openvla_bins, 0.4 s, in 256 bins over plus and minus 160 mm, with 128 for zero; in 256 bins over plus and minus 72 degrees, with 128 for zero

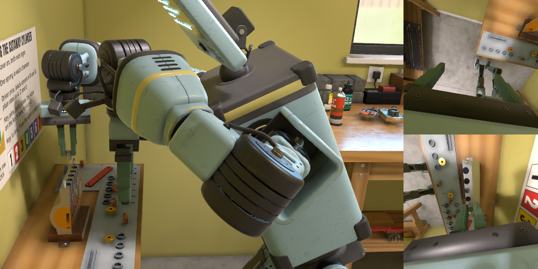R -326 38 1075, -4 94 34, -96 6 -27, 12. L -134 78 777, -5 94 33, -11 -34 93, 110. Base. Camera 608, 4 -94 -34

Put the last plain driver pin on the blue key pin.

138 162 88 128 128 128 1 128 128 128 128 128 128 255 128 128 128
